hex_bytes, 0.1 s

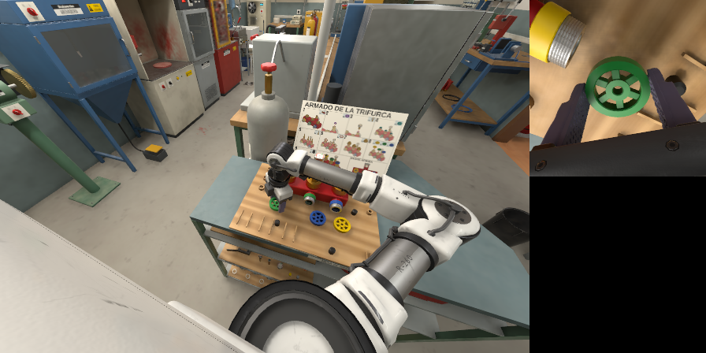R 46 546 387, 0 100 0, 41 0 -91, 57. Base. Camera 598, 0 72 69, 100 0 0

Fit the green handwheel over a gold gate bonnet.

8BD80472180080363F883800800800
